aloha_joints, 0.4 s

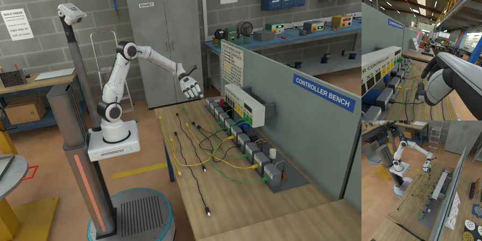R joints -30 26 100 152 -103 9, 636 50 262, 39 -39 -83, -15 -92 36, 5, tips 24 47 154, 25 87 157, 9 61 105, -14 57 94, -30 56 84. Torso joints 546. Base. Camera 238 -1368 912, 15 87 -47, 97 -22 -11
[-0.519, 0.461, 1.746, 2.657, -1.800, 0.157, 0.04, 0.024, 0.047, 0.154, 0.025, 0.087, 0.157, 0.009, 0.061, 0.105, -0.014, 0.057, 0.094, -0.030, 0.056, 0.084, 0.546, 0.000, 0.000, 0.000]

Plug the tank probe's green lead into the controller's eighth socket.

[-0.616, 0.409, 1.895, 2.470, -1.634, 0.148, 0.00, 0.024, 0.049, 0.154, 0.025, 0.084, 0.157, 0.009, 0.062, 0.105, -0.014, 0.058, 0.094, -0.030, 0.056, 0.085, 0.546, 0.000, 0.000, 0.000]
